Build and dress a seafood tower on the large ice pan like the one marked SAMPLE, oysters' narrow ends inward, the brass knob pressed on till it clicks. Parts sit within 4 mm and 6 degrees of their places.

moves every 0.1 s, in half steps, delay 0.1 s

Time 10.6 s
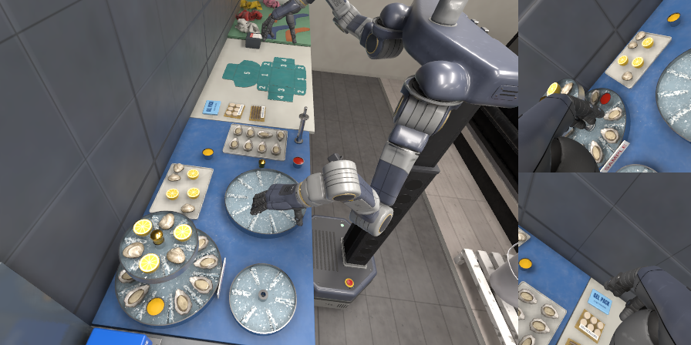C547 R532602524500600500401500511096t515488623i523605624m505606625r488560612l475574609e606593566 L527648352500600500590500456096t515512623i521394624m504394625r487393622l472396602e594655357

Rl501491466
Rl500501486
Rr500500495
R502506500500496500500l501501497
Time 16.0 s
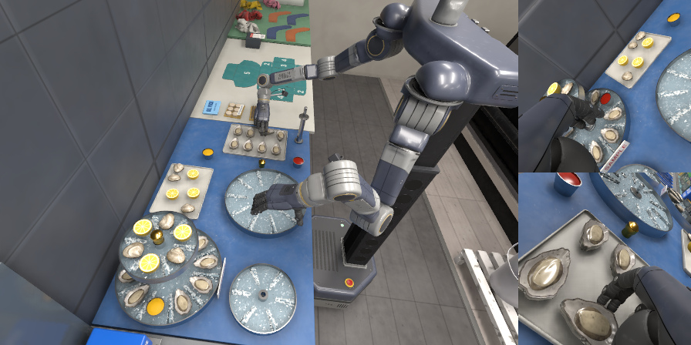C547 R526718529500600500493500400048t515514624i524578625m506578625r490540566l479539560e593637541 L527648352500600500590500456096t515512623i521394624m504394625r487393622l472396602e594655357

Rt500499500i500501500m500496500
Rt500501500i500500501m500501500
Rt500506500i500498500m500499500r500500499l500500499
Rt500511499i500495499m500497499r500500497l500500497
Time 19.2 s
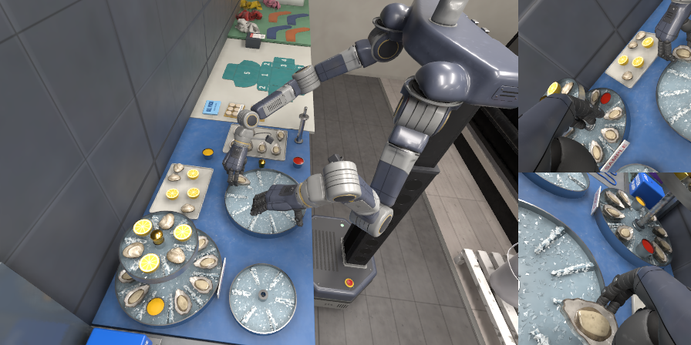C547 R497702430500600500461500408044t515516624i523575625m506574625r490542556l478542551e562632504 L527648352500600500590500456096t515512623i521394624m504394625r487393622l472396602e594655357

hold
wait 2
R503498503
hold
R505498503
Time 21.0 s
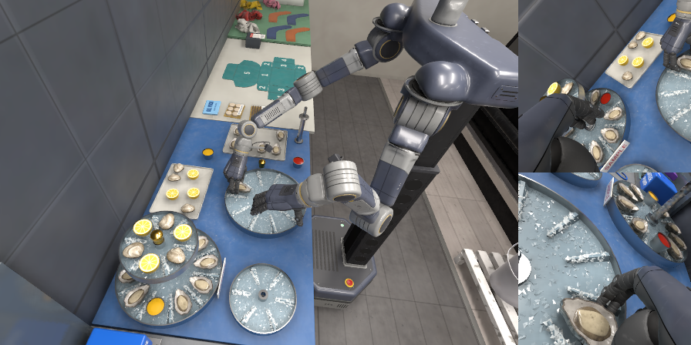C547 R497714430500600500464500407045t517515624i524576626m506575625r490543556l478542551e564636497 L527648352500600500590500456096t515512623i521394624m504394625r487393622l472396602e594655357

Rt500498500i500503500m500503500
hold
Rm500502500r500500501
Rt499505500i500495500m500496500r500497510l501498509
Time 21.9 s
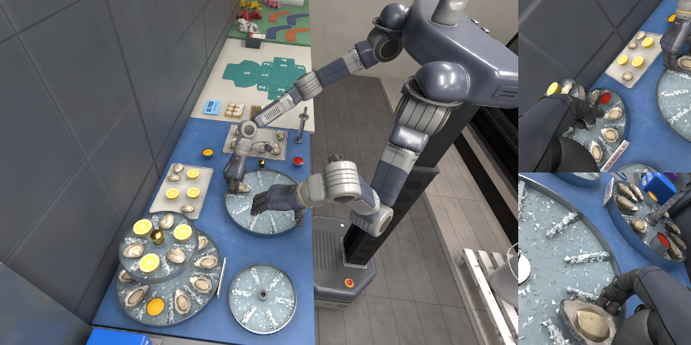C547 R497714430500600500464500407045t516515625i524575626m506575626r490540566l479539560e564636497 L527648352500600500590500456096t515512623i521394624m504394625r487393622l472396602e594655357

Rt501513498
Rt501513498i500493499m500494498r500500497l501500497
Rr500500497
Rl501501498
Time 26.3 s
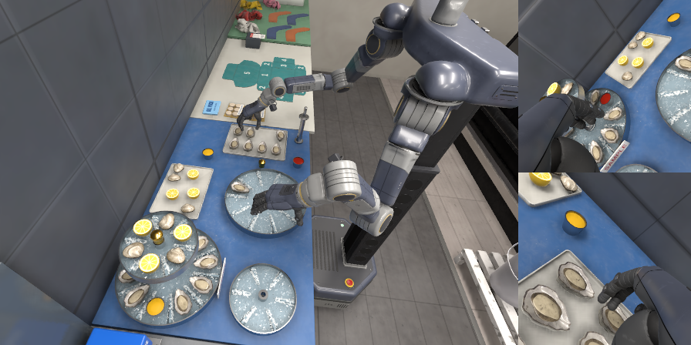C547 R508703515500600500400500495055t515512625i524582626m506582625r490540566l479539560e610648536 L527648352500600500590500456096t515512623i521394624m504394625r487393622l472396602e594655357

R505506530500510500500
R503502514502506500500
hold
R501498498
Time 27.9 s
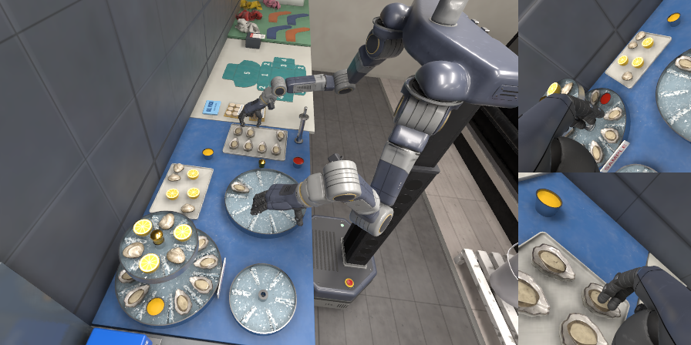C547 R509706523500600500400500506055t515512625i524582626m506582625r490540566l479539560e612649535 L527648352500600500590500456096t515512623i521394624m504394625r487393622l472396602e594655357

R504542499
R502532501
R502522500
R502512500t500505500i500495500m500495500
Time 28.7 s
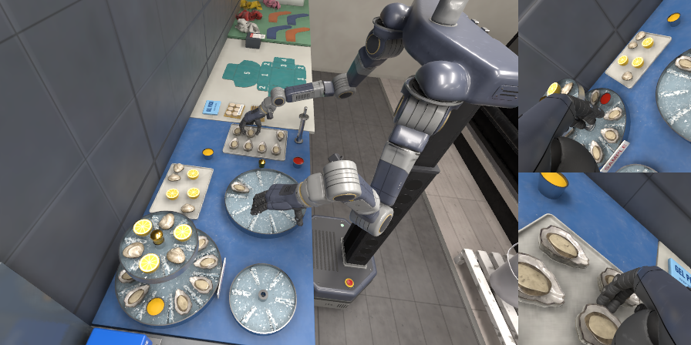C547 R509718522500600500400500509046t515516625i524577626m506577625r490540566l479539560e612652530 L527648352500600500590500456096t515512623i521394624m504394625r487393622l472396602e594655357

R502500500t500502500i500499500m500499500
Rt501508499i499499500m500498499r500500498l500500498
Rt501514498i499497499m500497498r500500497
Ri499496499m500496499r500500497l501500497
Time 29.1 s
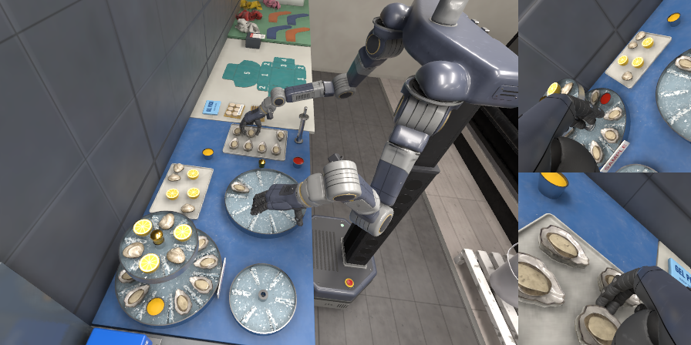C547 R509718522500600500400500509044t515516625i524576626m506575626r490540566l479539559e612652530 L527648352500600500590500456096t515512623i521394624m504394625r487393622l472396602e594655357

R502496501t500513498i500493499m500493499r500500497l501501497
R502488500r500500497
R502474500r500500497l500500498e501492512
R503460497500498500500t501512498r500500497l500500498
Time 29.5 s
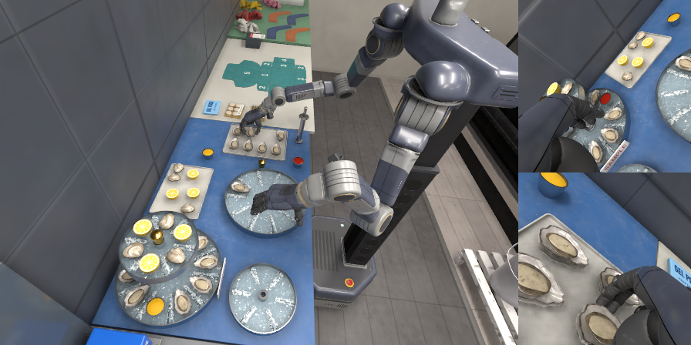C547 R509717522500600500400500509043t515518624i524575625m506575626r490540562l479540556e612652530 L527648352500600500590500456096t515512623i521394624m504394625r487393622l472396602e594655357

R507452488500490500500
R513452476500478500500r500501497l500501498
R520460462500466500500
R526470445500452500500
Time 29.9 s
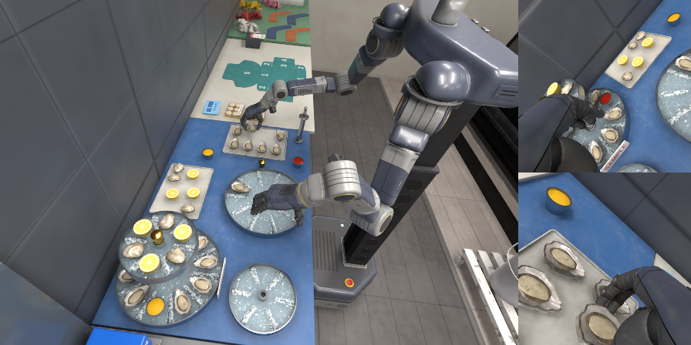C547 R510708520500600500400500503043t515517624i524575625m506575626r490540559l479540553e614650534 L527648352500600500590500456096t515512623i521394624m504394625r487393622l472396602e594655357

R530478435500444500500r500501499l500501499
R533484431500440500500e490470537
R535486430500440500500
R533486431500438498500r499501499l500501499
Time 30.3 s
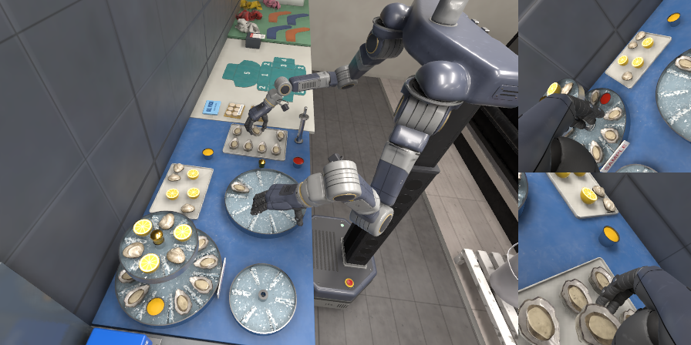C547 R517702506499600500408500461043t515517624i524575625m506575626r490541557l478541552e614645541 L527648352500600500590500456096t515512623i521394624m504394625r487393622l472396602e594655357

R533488429498438499500
R533490429498440500500
R533492429500438500500
R535494430500438500500
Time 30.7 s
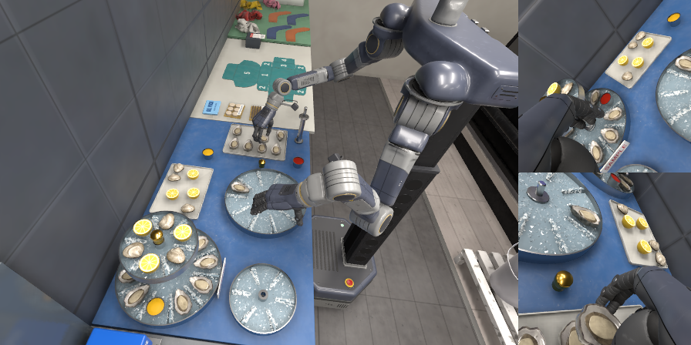C547 R523700492500600500432500427043t515517624i524575625m506575626r490542556l478542551e608640545 L527648352500600500590500456096t515512623i521394624m504394625r487393622l472396602e594655357

R533496431500440500500e447486494
R533498431500440500500e441486487
R533500431500438500500e439490477
R533502431500438500500e435494470
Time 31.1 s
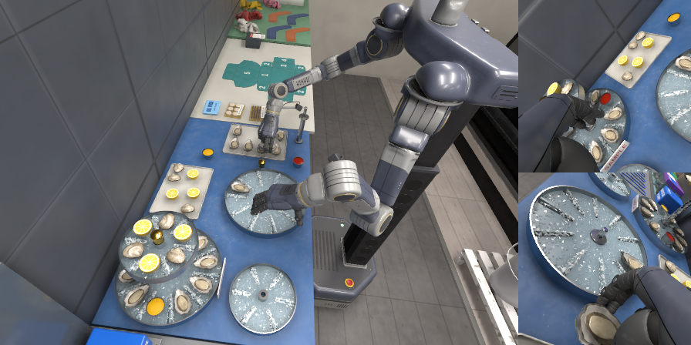C547 R530699476500600500473500404043t515517624i524575625m506575626r489542556l478542551e597637543 L527648352500600500590500456096t515512623i521394624m504394625r487393622l472396602e594655357

R533502431500440500500e434492464
R533500431500440500500e434490456
R533502431498440500500e434490448
R535506430498440500500e434492439
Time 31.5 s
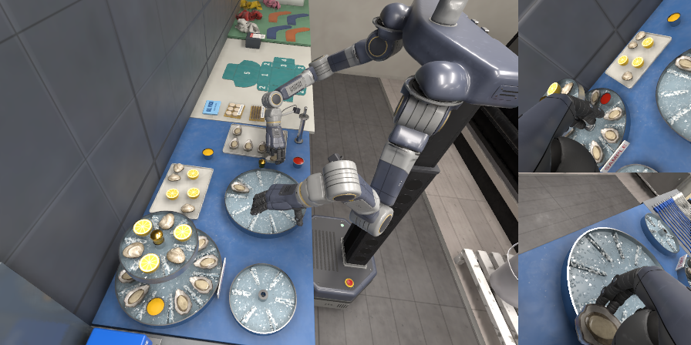C547 R537699461500600501520501402043t515517624i524575625m506575626r489542556l478542551e582635535 L527648352500600500590500456096t515512623i521394624m504394625r487393622l472396602e594655357

R532508435500444500500e439492434
R528508442500450500500e450492434
R522506456500462500500
R516504474500476500500
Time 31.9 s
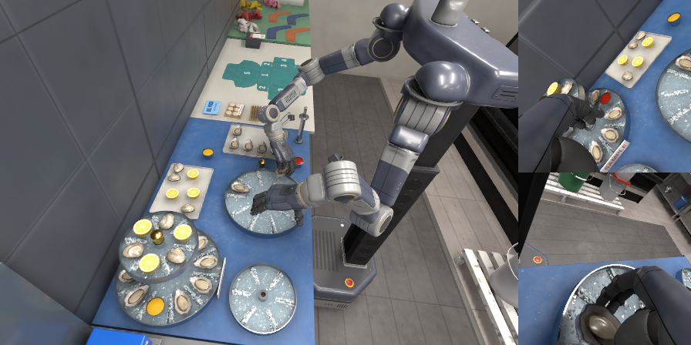C547 R545701444500600500565500424043t515517624i524575625m506575626r489542556l478542551e569633522 L527648352500600500590500456096t515512623i521394624m504394625r487393622l472396602e594655357

R509502488498486500500
hold
hold
hold
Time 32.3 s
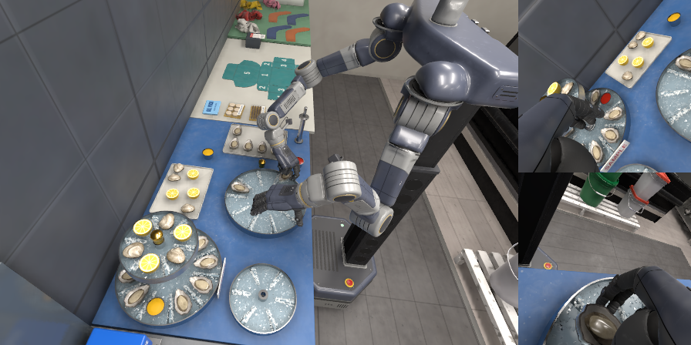C547 R547702440500600500574500433043t515517624i524575625m506575626r489542556l478542551e566633516 L527648352500600500590500456096t515512623i521394624m504394625r487393622l472396602e594655357

hold
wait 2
R503500503
hold
hold
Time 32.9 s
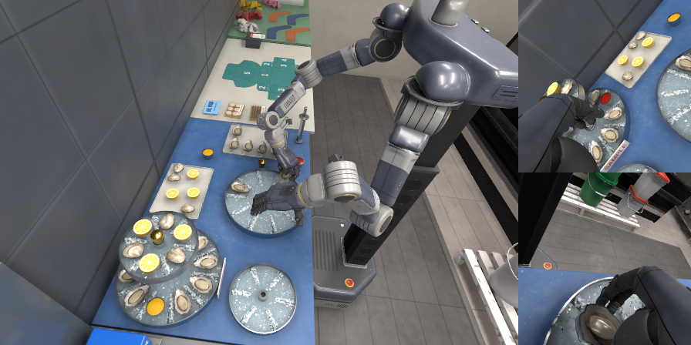C547 R547702440500600500574500432043t515517624i524575625m506575626r489542556l478542551e566633516 L527648352500600500590500456096t515512623i521394624m504394625r487393622l472396602e594655357

hold
R503524503
R503548503
R503548503500502500500
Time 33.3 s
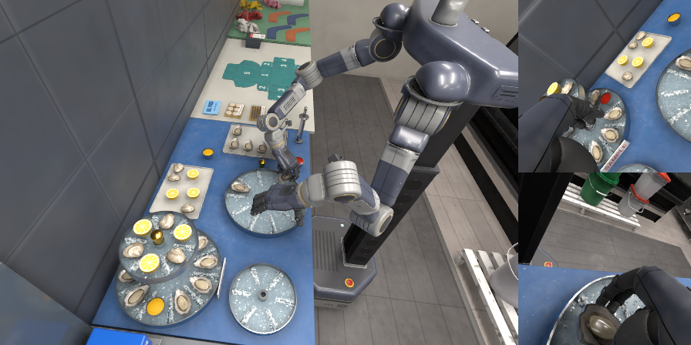C547 R547705440500600500574500432043t515517624i524575625m506575626r489542556l478542551e567634516 L527648352500600500590500456096t515512623i521394624m504394625r487393622l472396602e594655357

R500534502
R502522501
R502514501t501509499i499495500m500495499r500501500
R502508501t500503500i500498500m500498500r500501500e495496495
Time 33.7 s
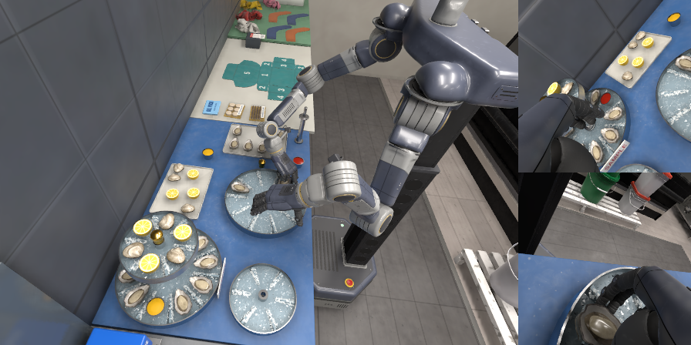C547 R547713440500600500573500432043t515517624i524575625m506575626r489542556l478542551e568637513 L527648352500600500590500456096t515512623i521394624m504394625r487393622l472396602e594655357

Rt500499500i500501500m500501500r500499500
Rt500498500i500502500m500502500r500499500
Rt500497500i500504500m500504500
hold
Rm500503500r500500502l500499501
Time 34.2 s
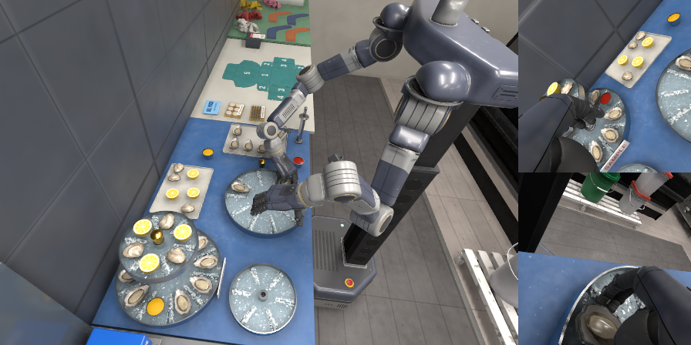C547 R547714440500600500573500432048t515515625i524578626m506578626r490542556l478542551e568636513 L527648352500600500590500456096t515512623i521394624m504394625r487393622l472396602e594655358

Rr500500503l501498503
R502492501r500500503
R502484501
R503470503r500498503l500500502
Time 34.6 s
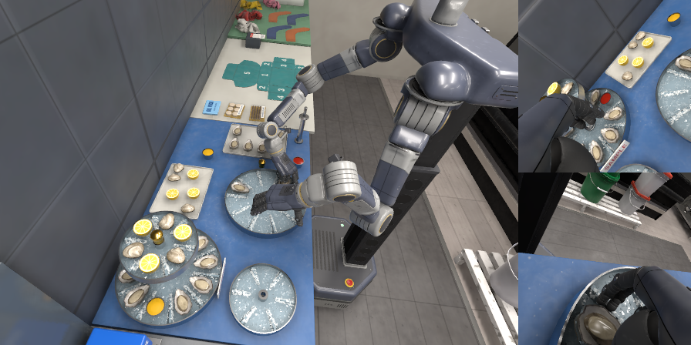C547 R547713440500600500573500432052t515513625i524580626m507581626r490542559l478540553e568636513 L527648352500600500590500456096t515512623i521394624m504394625r487393622l472396602e594655357

R504458507t500496500i500504500m500503500r500499505
R511456520500498500500t500494500i500507500m500506500
R521458536502496500500r500501503l500500502
R532470556500494500500r500500502e521490555
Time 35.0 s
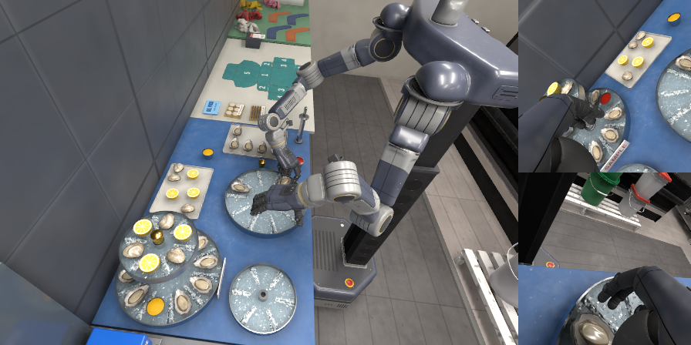C547 R548705443500600500574500433061t515509625i524585626m507585626r490541564l478540555e568634518 L527648352500600500590500456096t515512623i521394624m504394625r487393622l472396602e594655357

R540484573500492500500e533494564
R546496582500492500500l500500502e546500563
R546506584500490500500r500500501e551500560
R542510574500492498500l501500501e546498549
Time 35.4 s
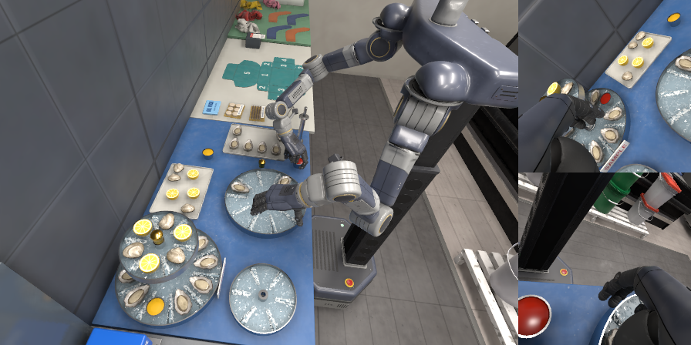C547 R557702459499600500578501437064t515507625i524586626m507586626r490540565l478540558e576633532 L527648352500600500590500456096t515512623i521394624m504394625r487393622l472396602e594655357

R535512562501494498500
R524510542502494500500l501499501
R516506525
R509502512
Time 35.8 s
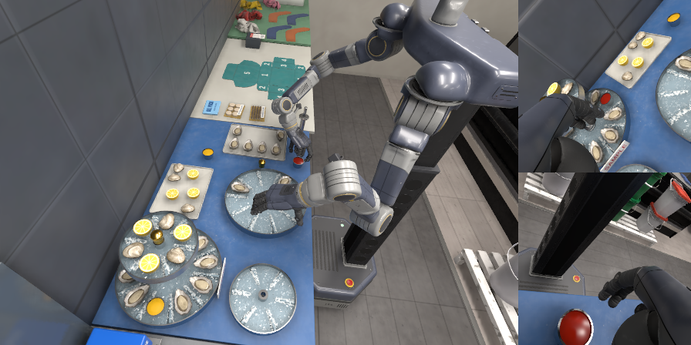C547 R563704471499600500580500441064t515507625i524586626m507586626r490540566l479540559e585633541 L527648352500600500590500456096t515512623i521394624m504394625r487393622l472396602e594655357

hold
hold
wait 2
R505522505
R510544506
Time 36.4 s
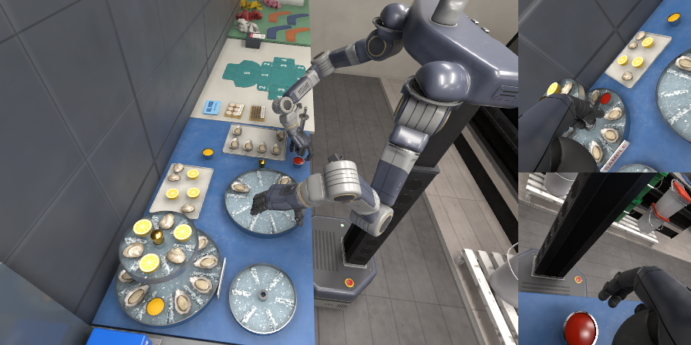C547 R564704472500600500581500441064t515507625i524586626m507586626r490540566l479539559e586633541 L527648352500600500590500456096t515512623i521394624m504394625r487393622l472396602e594655357

R507544504
R502536501
R502526501
R502516500t500503500i499497500m500495500
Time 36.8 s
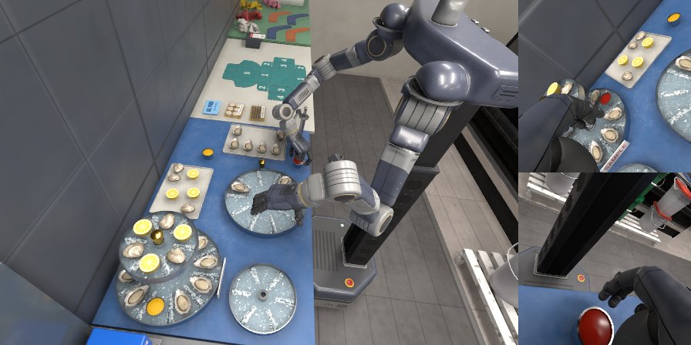C547 R565713473500600500581500441064t515507625i524586626m507586626r490540566l479539559e588636539 L527648352500600500590500456096t515512623i521394624m504394625r487393622l472396602e594655357

R502508500t500504500i499496500
R502504500t500504500m500495500
Rt500504500i500496500m500494500
R502500501t500504500i500496500m500494500
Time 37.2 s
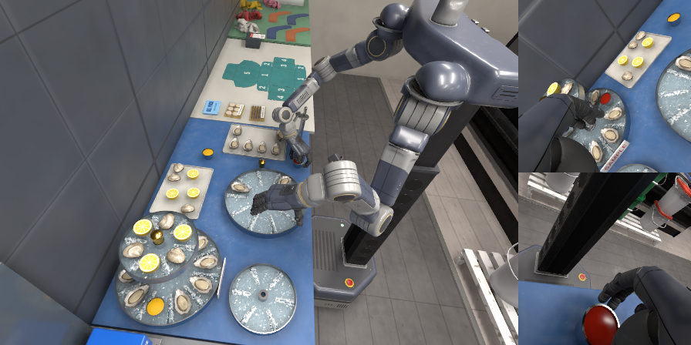C547 R565716473500600500581500441057t515510625i523583626m507582626r490540566l479539559e588637538 L527648352500600500590500456096t515512623i521394624m504394625r487393622l472396602e594655357

R500502502t500504500i500496500m500494500
Rt500504500i500495500m500494500
R502502500t500504500i500495500m500494500
Rt500499500i500494500m500499500
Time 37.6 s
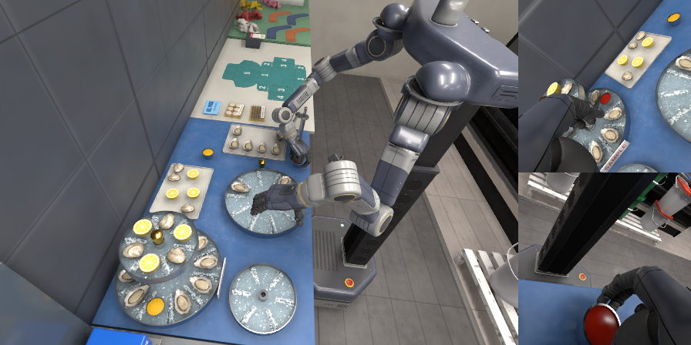C547 R565717473500600500581500441046t515515625i523578626m507575626r490540566l479539559e588638538 L527648352500600500590500456096t515512623i521394624m504394625r487393622l472396602e594655357

Ri500494500m500500499
R502500501i500494500
Rt500505499i500498499m500496499
Rt500512499i500497499m500494499r500500498l500500499
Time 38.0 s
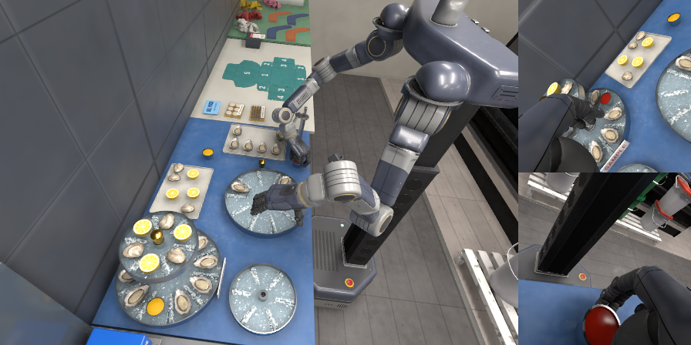C547 R565717473500600500581500441045t515513625i524571626m507573625r490540566l479539559e588638538 L527648352500600500590500456096t515512623i521394624m504394625r487393622l472396602e594655357

Rt501517497i499495498m500492498r500500497l500500497
R502490500t501516498i499493499r500500497l501500497e495492503
R502480500t501516498i499492499m499491498r500500497e494488508
R500466500500502500500r500500497l501501498e496486511
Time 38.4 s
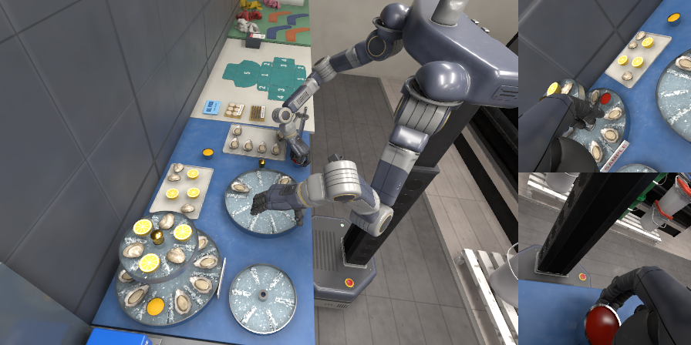C547 R565717473500600500581500441041t515516624i524572625m507572625r490540564l479539557e588637538 L527648352500600500590500456096t515512623i521394624m504394625r487393622l472396602e594655357

R495452497500504500500t501511499i500495499m500493498r500500497l500500498e496486511
R480446484500514500500t501513499i500494499m500493498r500500497l500500498e489486507
R463446472500524500500t501515498m500492498r500500497l500500498
R445454459500536500500t501517497i499493498l500501498
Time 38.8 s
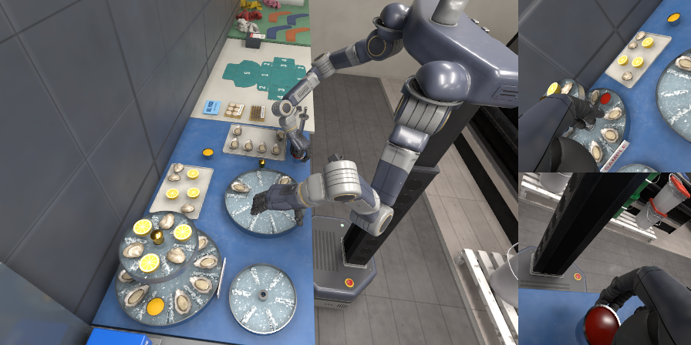C547 R563707471500600500577500436041t515515625i524571626m506572626r490540560l479540554e587634541 L527648352500600500590500456096t515512623i521394624m504394625r487393622l472396602e594655357

R428464449500546500500m500492497r500501498l500501498
R420478441498552500500r500501498
R420488439498554500500t501516498l500501499e470502468
R423498444500552502500
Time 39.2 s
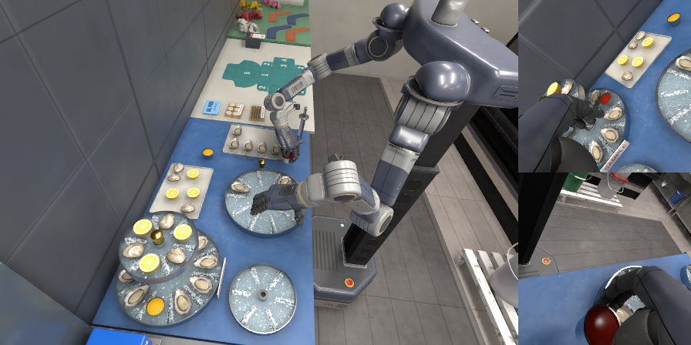C547 R547699460500600500552500415041t515515624i524571625m507572625r490541557l478541552e581634536 L527648352500600500590500456096t515512623i521394624m504394625r487393622l472396602e594655357

R429504451500546502500r500501499
R446508461499536502500
R465510475499524502500
R483506490499512502500r499502499
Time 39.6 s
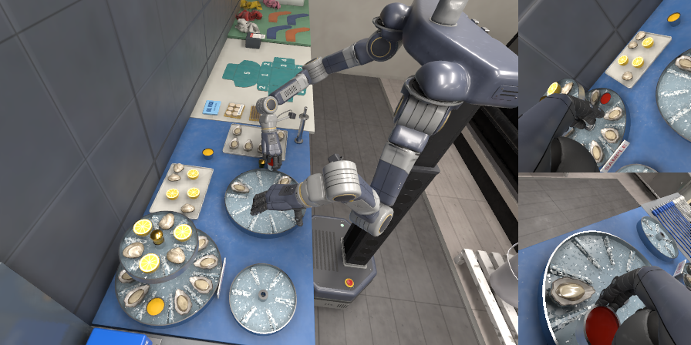C547 R533699450501600500523500403041t515515625i524571625m507571625r490542556l478542551e575635528 L527648352500600500590500456096t515512623i521394624m504394625r487393622l472396602e594655357

Rt501514498i499494499m499493498
R502500501t501511498i499496499m499494498
Rt501512498
hold
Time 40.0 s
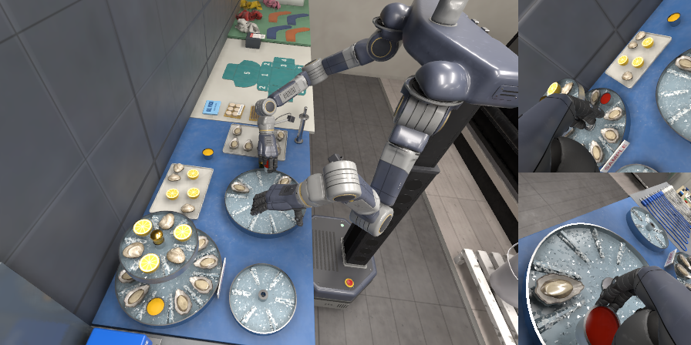C547 R529700448500600500515500401041t516515624i523571625m506571625r490543556l478542551e575636527 L527648352500600500590500456096t515512623i521394624m504394625r487393622l472396602e594655357

Ri500495499
R504514499t500515498i500493499m500492498
R503538495t500516498
R503548495i499493499e497512480
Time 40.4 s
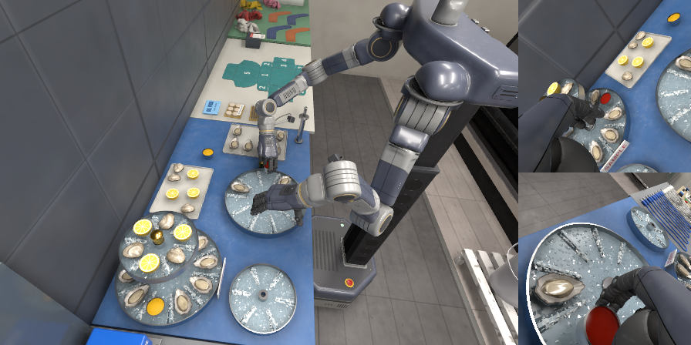C547 R529702447500600500515500401041t516515624i524571625m506572625r490543556l478542551e575636527 L527648352500600500590500456096t515512623i521394624m504394625r487393622l472396602e594655357

R502538500t501511499i499495499m500493498
R502526501
R502516501
R502510501t500506499i500498499m500497499
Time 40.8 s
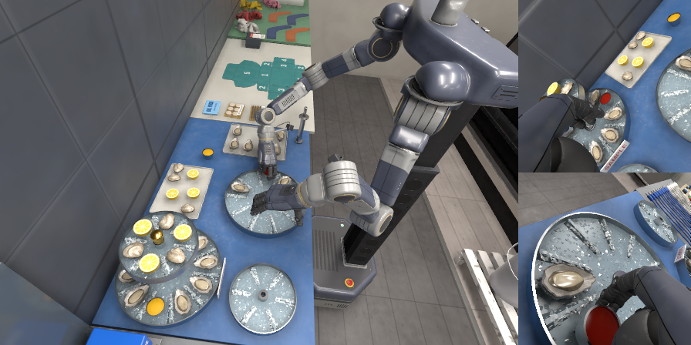C547 R530711447500600500515500401041t516515624i524571625m506572625r490543556l478542551e576639523 L527648352500600500590500456096t515512623i521394624m504394625r487393622l472396602e594655357

R502506501t499500500i500501500m500501500
Rt500499500i500502500m500502500
Rt500498500i500503500m500503500
Rt500497500i500504500m500503500
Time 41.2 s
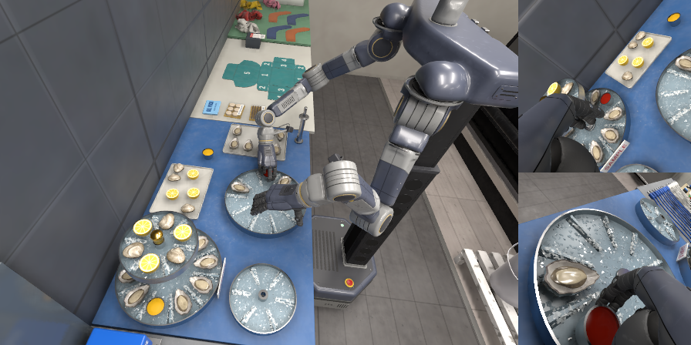C547 R530712447500600500515500401044t515514624i524572625m506573625r490543556l478542551e576639523 L527648352500600500590500456096t515512623i521394624m504394625r487393622l472396602e594655357

Rt500493500i500510500m500509500r500499502l500499501
Rt500496500r501496504l500500503
Rt499500500r500499505l500499503
Rt500502500r500499503l501498506
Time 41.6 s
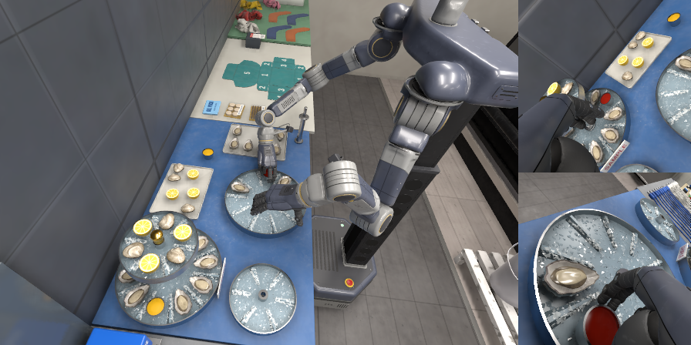C547 R530712447500600500515500401058t515508624i524582625m506581625r490541558l478541552e576639523 L527648352500600500590500456096t515512623i521394624m504394625r487393622l472396602e594655357

R502494500r500501504
R502488500l500500503
R501474504502502500500r500500503l500500502
R499458506
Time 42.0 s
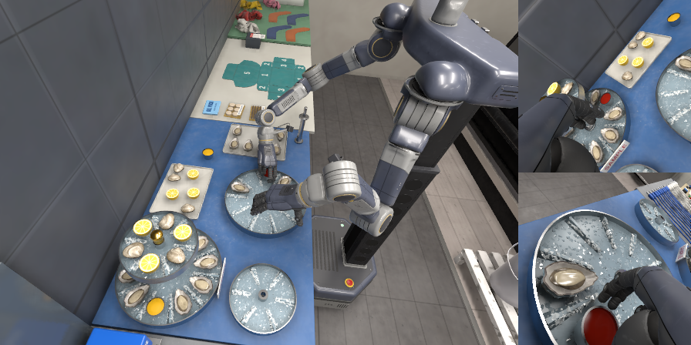C547 R530712447500600500515500401058t515510624i524583625m506583625r490541562l478539558e576639523 L527648352500600500590500456096t515512623i521394624m504394625r487393622l472396602e594655357

R494452518500510500500t500501500i500499500m500499500r500500502
R488454536498524500500r500500502e515486540
R478464556500538500500t500501500r500499501
R468476575500550500500
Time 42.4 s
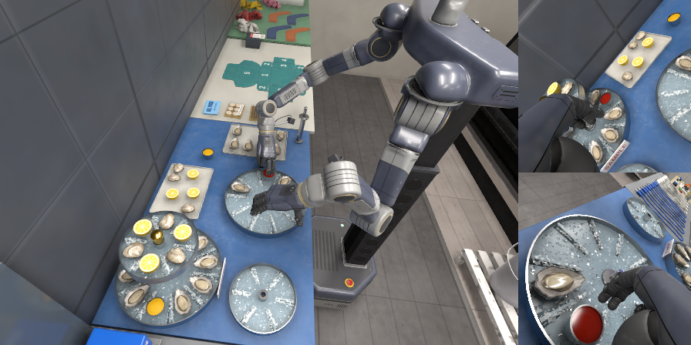C547 R528702451500600500506500400057t515510624i524583625m506582625r490541565l478539559e577636529 L527648352500600500590500456096t515512623i521394624m504394625r487393622l472396602e594655357

R463484587500558500500
R459488590500562500500e548502540
R460494592500562500500e545500533
R460498592500562500500e541502525
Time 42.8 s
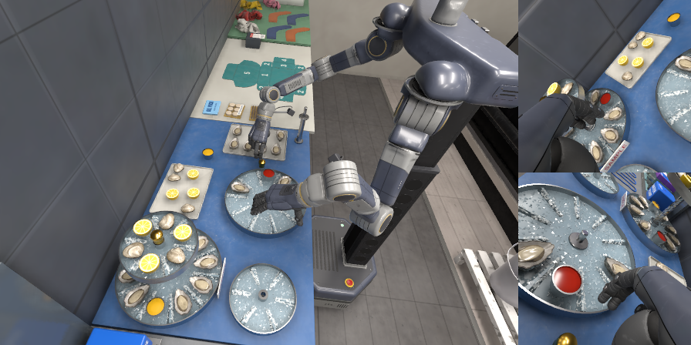C547 R519698469500600500463500407056t515511624i524583625m506582625r490540566l478539559e588636539 L527648352500600500590500456096t515512623i521394624m504394625r487393622l472396602e594655357

R459500590500562500500e537504516
R460504592500562500500e531506509
R458508594500562500500
R458510592502562501500
